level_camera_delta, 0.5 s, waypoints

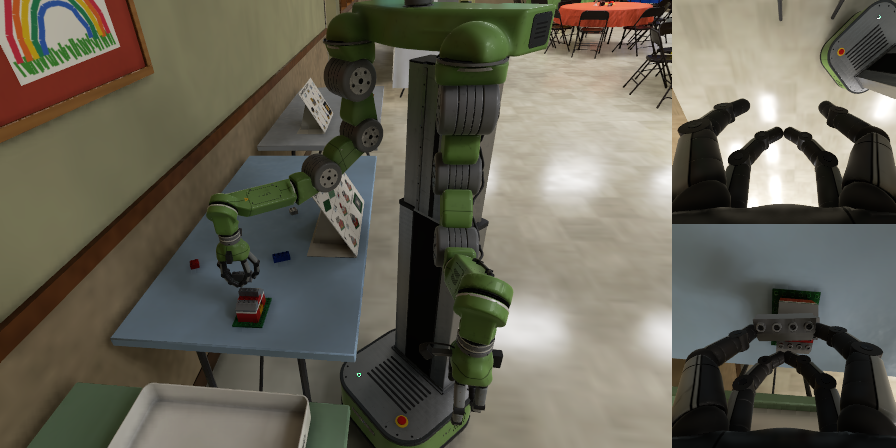R -340 787 935, -1 100 1, 100 1 0, 57, tips 18 -35 146, 18 38 146, -18 5 147, -18 -5 146. L 204 704 460, 0 100 0, 18 0 98, 76, tips 18 46 147, 18 -46 146, -18 -8 147, -18 8 147. Base. Camera 1680, -3 54 84, 100 6 0

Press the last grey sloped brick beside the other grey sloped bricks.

R518515450499511500485t500526492i500462488m500465477r500535477 L500500500t500500500i500500501m500500500r500500500 B500500500
